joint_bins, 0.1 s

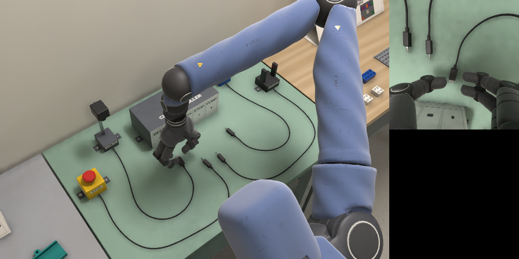R joints -54 142 60 126 -68 18 82, 612 -175 39, 0 0 -100, -5 100 0, 28, tips 0 -26 159, 15 25 160, -15 25 160. Torso joints 534. Base. Camera -29 246 1147, 49 -37 -79, -61 -79 -1

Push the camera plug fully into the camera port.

128 128 128 129 128 127 128 47 128 128 128 128 128 128 128 128 128 128 128 128 128
